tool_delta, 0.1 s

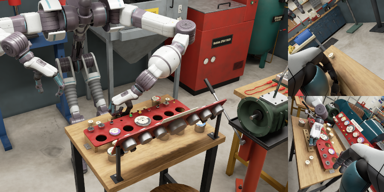R -407 735 1255, 0 100 1, 98 0 -21, 66, tips 21 15 153, 34 101 155, 9 101 154. L -107 960 1386, -11 99 -4, 94 11 31, 3, tips 24 -39 133, 28 -72 136, 9 -54 86. Base. Camera 1806, 1 51 86, 100 -3 0

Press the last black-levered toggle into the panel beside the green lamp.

R500500500500500500499t500500500i500500500m500500500 L499498478500500497497t501491496i501509495m500500497 B500500500
